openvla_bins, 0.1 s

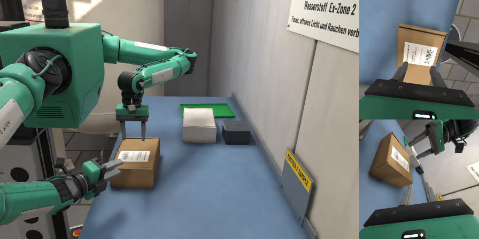R -195 150 899, 58 -22 78, 30 -83 -46, 30. L -170 64 1069, -2 92 39, -100 -3 2, 60. Base. Camera 647, 2 -92 -40

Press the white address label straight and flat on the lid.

128 128 128 128 128 128 70 142 118 134 128 128 128 140 128 128 128
